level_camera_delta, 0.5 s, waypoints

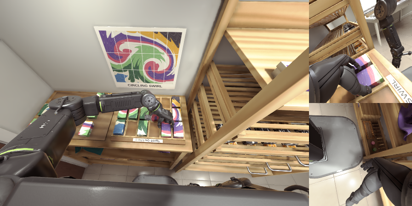R 216 976 -55, 32 80 -51, -43 60 68, 81, tips 13 -10 103, 18 89 104, 3 90 105, -11 90 102, -24 88 86. L 60 569 266, -1 97 -26, -100 -1 2, 35, tips 13 -6 105, 13 -70 106, 5 -38 53, -9 -36 47, -18 -35 43. Base. Camera 1488, 0 80 60, 100 0 0

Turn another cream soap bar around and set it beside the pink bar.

R499500500500500500500t500500500i500500500r500500500l500500500 L380438531506416502499t499499500i499499500m500501508r500502508l501503505 B500500500
